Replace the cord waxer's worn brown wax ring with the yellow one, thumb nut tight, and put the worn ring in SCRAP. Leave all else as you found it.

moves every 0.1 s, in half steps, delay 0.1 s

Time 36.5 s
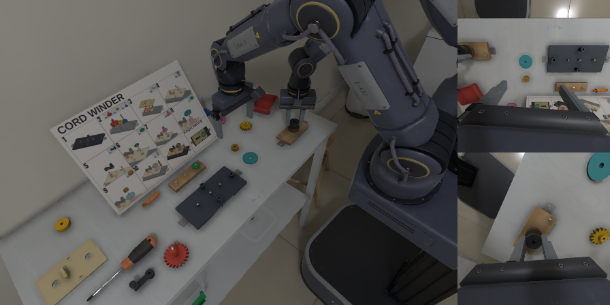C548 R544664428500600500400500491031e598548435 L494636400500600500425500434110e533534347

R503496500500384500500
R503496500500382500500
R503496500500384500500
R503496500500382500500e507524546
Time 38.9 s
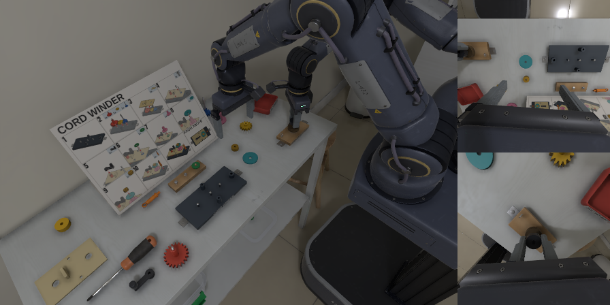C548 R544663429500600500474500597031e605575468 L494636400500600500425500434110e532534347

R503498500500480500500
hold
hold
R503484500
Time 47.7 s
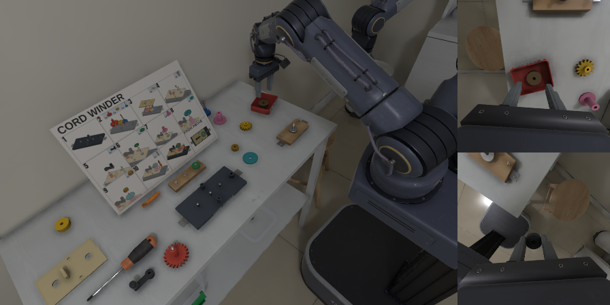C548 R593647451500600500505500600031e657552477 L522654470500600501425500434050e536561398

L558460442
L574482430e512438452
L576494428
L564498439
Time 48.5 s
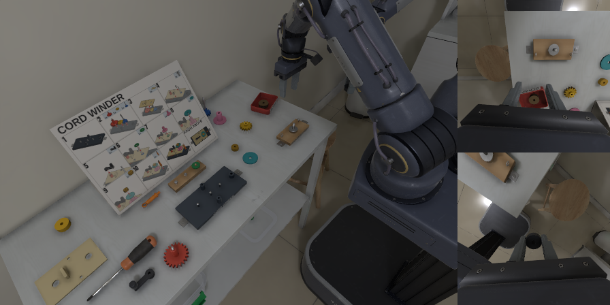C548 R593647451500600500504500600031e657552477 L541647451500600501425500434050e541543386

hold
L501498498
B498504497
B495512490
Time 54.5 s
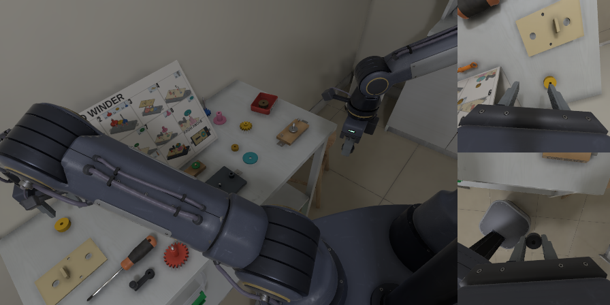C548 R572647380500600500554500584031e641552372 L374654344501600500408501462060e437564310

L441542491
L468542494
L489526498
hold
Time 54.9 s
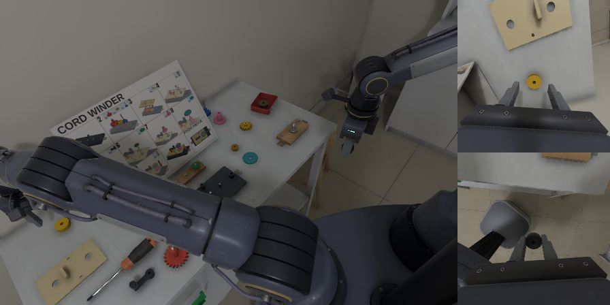C548 R572647380500600500554500584031e641552372 L365662342500600500408500460060e432576312

hold
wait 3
L503496500
hold
L503496500
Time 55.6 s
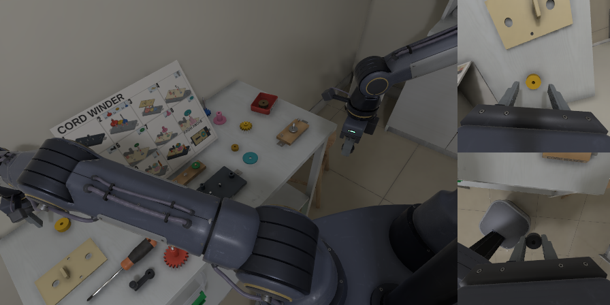C548 R572647380500600500554500584031e641552372 L365662343500600500408500460060e432576312

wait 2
L500512506
L498528509500500500495
L498540509
L500540503500500500492
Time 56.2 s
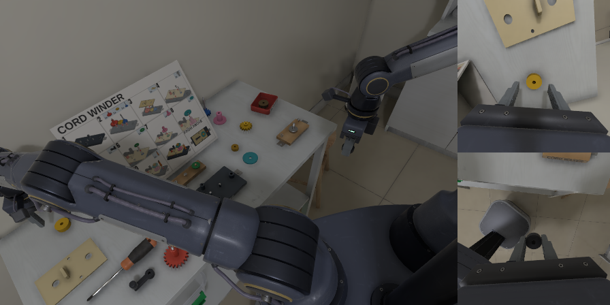C548 R572647380500600500554500584031e641552372 L364666344500600500408500460060e431581313

L503538500
L503534497
L501520498
L501506498
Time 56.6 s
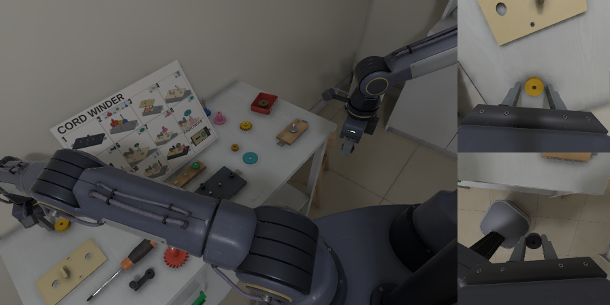C548 R572647380500600500554500584031e641552372 L364674344500600500408500460052e431586314

hold
L504498498500500500482
hold
hold
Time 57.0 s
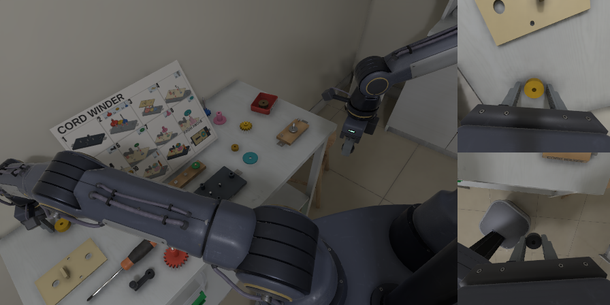C548 R572647380500600500554500584031e641552372 L364674344500600500408500460042e431586314

hold
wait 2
L501496498500500500495
hold
hold
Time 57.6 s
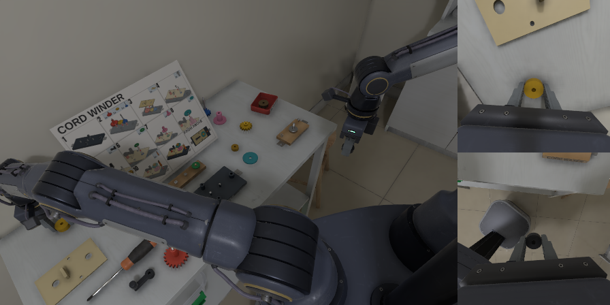C548 R572647380500600500554500584031e641552372 L364674344500600500408500460038e431586314

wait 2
R520500504500508500500 L503474500
R542500510500516500500 L503450500
R571498516500526500500 L501420498
R584498520500530500500 L503408497
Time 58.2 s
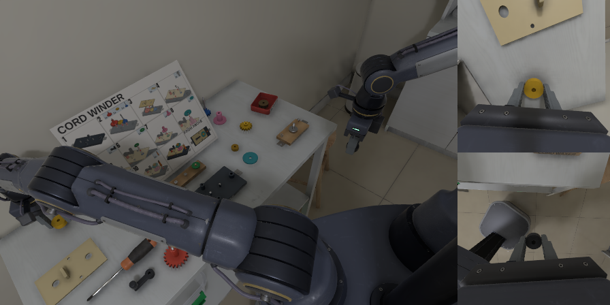C548 R579647382500600500562500578031e646550367 L364666345500600500408500460038e432580314

R578498517500528500500 L501400498
R556500512500520500500 L504402498
R532500506500512500500 L507400501
L517404504
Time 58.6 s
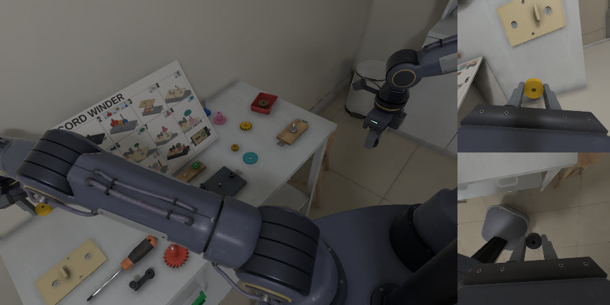C548 R591647385500600499574501568031e652547359 L365646344500600500408500460038e435571312

L548424512
L581454520e544408480
L605478528
L616490532
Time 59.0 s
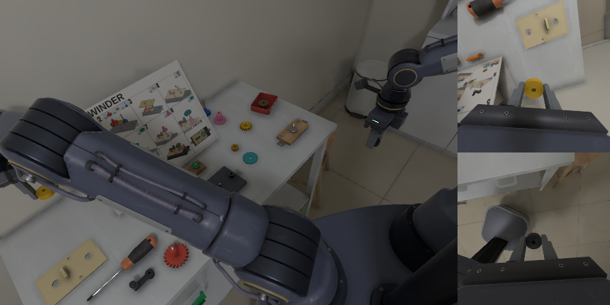C548 R591647385500600500574500568031e652547359 L378635349500600500408500460038e443553309

L617498533
L616498532
L614498530
L614498530
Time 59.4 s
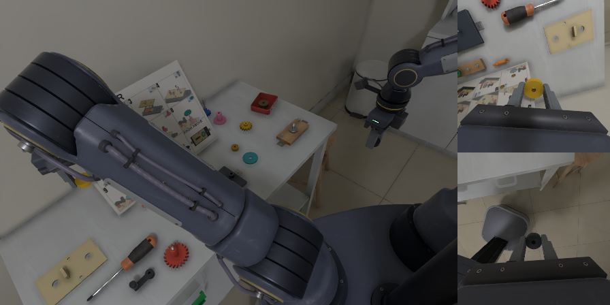C548 R591647385500600499574500568031e652547359 L402635356500600500408500460038e454541308

L614498530
L611498531
L611498531
L613498532
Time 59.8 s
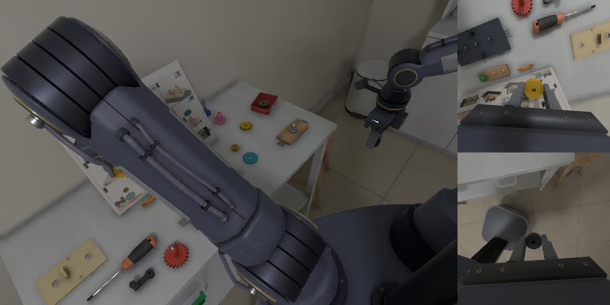C548 R591647385500600500574500568031e652547359 L425635362500600500408500460038e462534307

L611498533
L610498535
L613500537
L611498541
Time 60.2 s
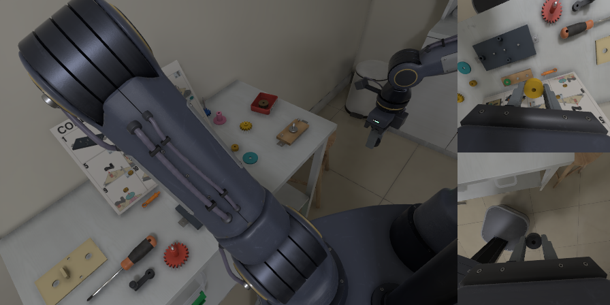C548 R591647385500600500574500568031e652547359 L448635369500600500408500460038e467530309

L611498543e513500525
L608498546
L607500548
L606498552
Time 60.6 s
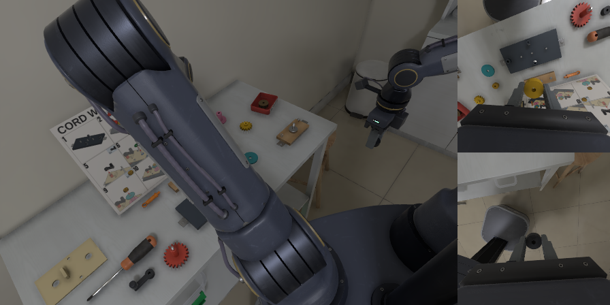C548 R591647385500600500574500568031e652547359 L470635379500600500408500460038e471530315

L602498554
L603498558
L599500560
L595500561
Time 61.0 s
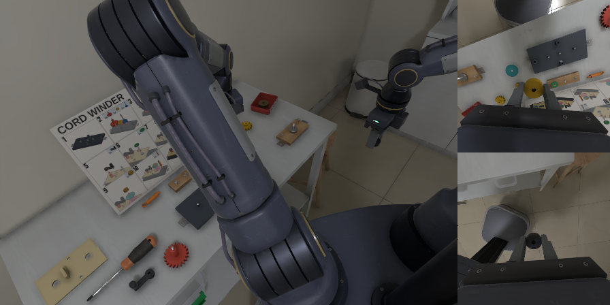C548 R591647385500600500574500568031e652547359 L490635391500600500408500460038e476533327

L598498564
L597498566
L597498566
L595498564e547536565
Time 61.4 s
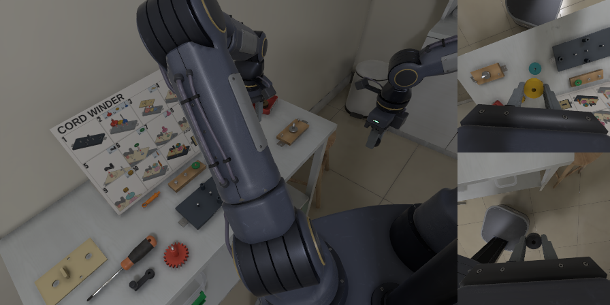C548 R591647385500600500574500568031e652547359 L510635405500600500408500460038e485538341

L597498566
L594500566
L595500564
L592502562
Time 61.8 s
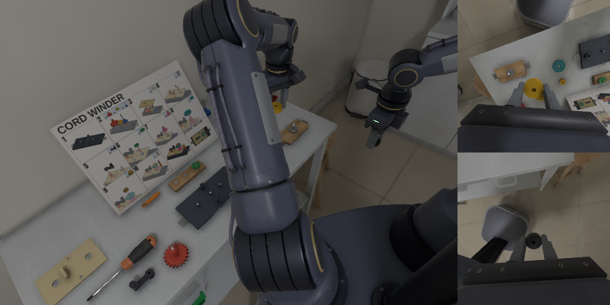C548 R591647385500600500574500568031e652547359 L530635418500600500408500460038e498546354

L582512555
L563526544
L536536526
L515538510
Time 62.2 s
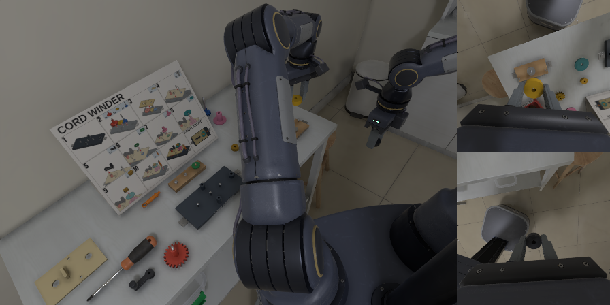C548 R592647385500600500574501568031e652547359 L544640428500600500408500460038e509556362

L502534501
L498532499
L497518497
L500506497
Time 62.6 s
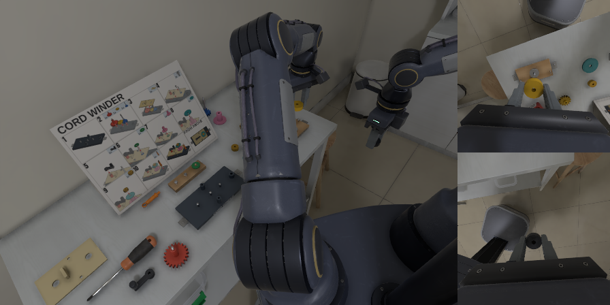C548 R591647385500600500574501568031e652547359 L544646428500600500408500460038e510559364

L500498497
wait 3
L497500497
L495500496
hold
hold
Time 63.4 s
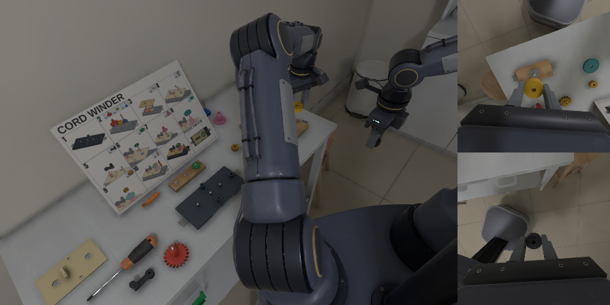C548 R591647385500600499574501568031e652547359 L544646428500600500408500460038e509559364

hold
L497516497
L497536497
L497552497
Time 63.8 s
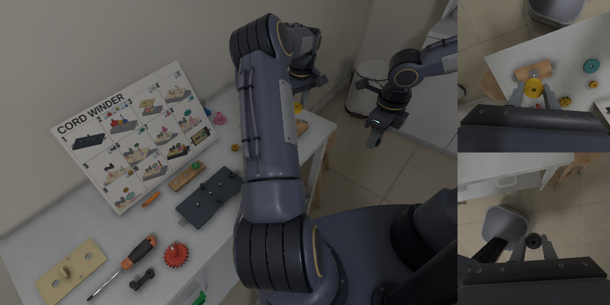C548 R591647385500600500574501568031e652547359 L544650428500600500408500460038e510560364

L500552500
L498546499
L498534499
L500522497
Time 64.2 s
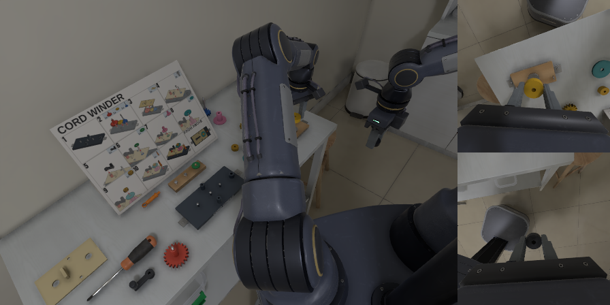C548 R591647385500600500574501568031e652547359 L544659428500600500408500460038e510565367

L500514497
L498510499
L497512497
L497516497e495514506
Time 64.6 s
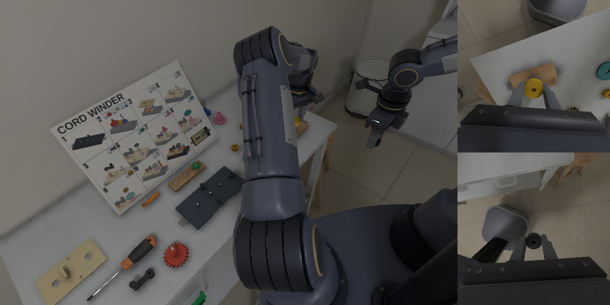C548 R591647385500600500574501568031e652547359 L544662428500600500408500460038e511566367

L500520497e496516507
L500526497e499518507
L500526497
L500518497
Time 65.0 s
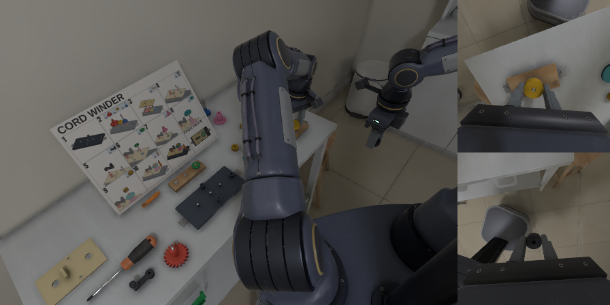C548 R591647385500600500574501568031e652547359 L544667428500600500408500460038e510569369

L500506497
hold
hold
L497498497500500500514
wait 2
L500498497
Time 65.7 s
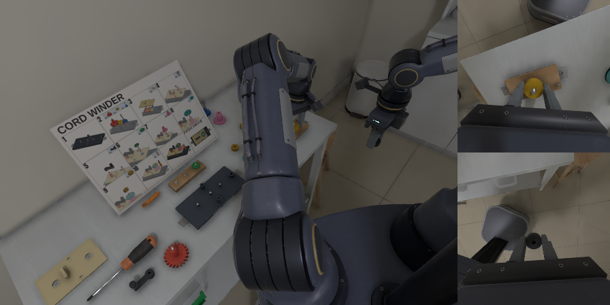C548 R592647385500600500574501568031e652547359 L544668428500600500408500460039e510570369

hold
hold
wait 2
L498480499
R497496500 L497460497
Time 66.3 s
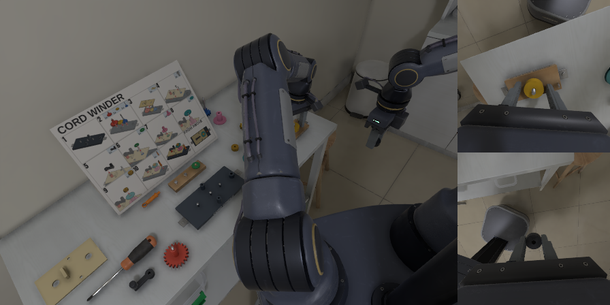C548 R591647385500600499574501568031e652547359 L544667428500600500408500460052e511569369

R490480505 L488436492
R478466516500498500500 L476428482
R452468540501494498500 L449440467
R426482563501492498500 L426466451
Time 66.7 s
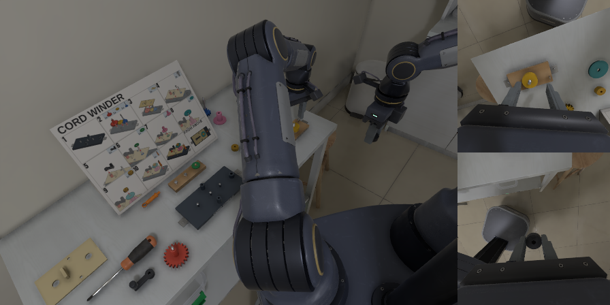C548 R587642389500600500573500569031e650547361 L539655425500600500408500460052e506559364

R412494577500492500500 L411484444
R410498576500492500500e439552579 L412488442
R413500576502492501500e433552571 L411486441e433462455
R414500574503492500500e425548562 L412488442
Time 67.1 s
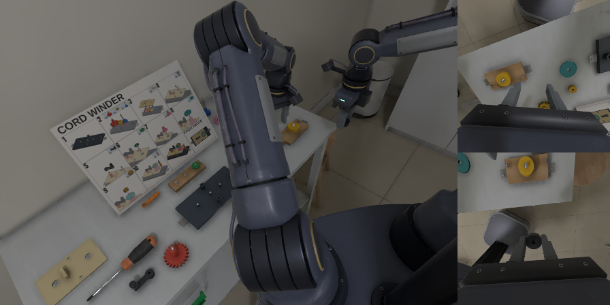C548 R569642405500600499568501573031e637557377 L521652414500600501408500460052e492549355

R413498576503492500500 L412488442
R412498577502492501500 L412488442
R416502575502492501500 L415488442
R425508568502494501500 L420488446
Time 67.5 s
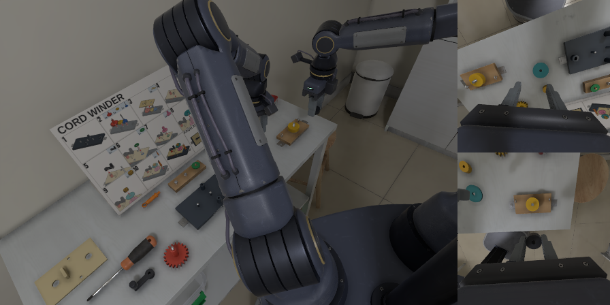C548 R552642421500600499564501577031e620566387 L503650402500600500408500460052e481543344

R447520546503496500500 L435490456
R469528529 L452492466
R489522512502498501500 L479496482
hold
